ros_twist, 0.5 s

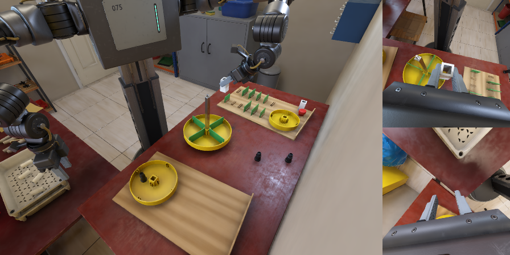R 382 -423 150, 0 0 -100, -97 22 0, 42. L 379 243 273, -66 -26 -71, -37 93 1, 26. Base. Camera 938 -217 679, -65 34 -68, 50 87 -5

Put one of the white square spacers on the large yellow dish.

right_twist: {linear: {x: 0.000, y: 0.000, z: 0.000}, angular: {x: 0.00, y: 0.00, z: 0.00}}
right_gripper: {position: 0.042}
left_twist: {linear: {x: 0.005, y: -0.154, z: 0.041}, angular: {x: -0.01, y: 0.00, z: -0.39}}
left_gripper: {position: 0.000}
cmd_vel: {linear: {x: 0.000, y: 0.000}, angular: {z: 0.000}}
